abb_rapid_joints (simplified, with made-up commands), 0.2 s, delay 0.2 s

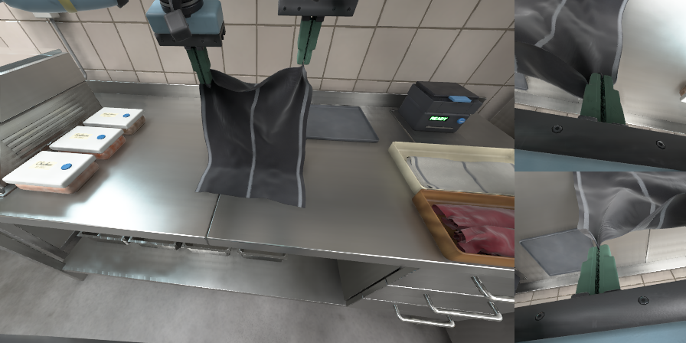R joints 152 10 -98 61 106 -93 51, 615 -65 301, 31 0 -95, 2 100 0, 2. L joints 149 22 -99 72 -78 89 -133, 624 137 258, 30 -1 -95, 3 100 0, 2. Torso joints 379. Base. Head 3 46. Camera 205 4 402, 70 3 -72, 5 -100 0
T_ROB_R: MoveAbsJ [152.4,10.0,-98.0,60.8,105.5,-92.9,51.1], v10, fine, tool0;
T_ROB_R: g_MoveTo 1.7;
T_ROB_L: MoveAbsJ [148.8,22.4,-98.7,71.9,-77.5,89.2,-133.2], v10, fine, tool0;
T_ROB_L: g_MoveTo 2.4;
Set_torso [378.9];
Set_base [0.0,0.0,0.0];
Set_head [2.9,45.7];

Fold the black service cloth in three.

T_ROB_R: MoveAbsJ [152.5,10.2,-97.9,61.3,105.6,-93.0,51.5], v10, fine, tool0;
T_ROB_R: g_MoveTo 0.0;
T_ROB_L: MoveAbsJ [148.9,22.7,-98.7,72.6,-77.5,89.2,-132.8], v20, fine, tool0;
T_ROB_L: g_MoveTo 0.0;
Set_base [2.0,0.0,0.0];
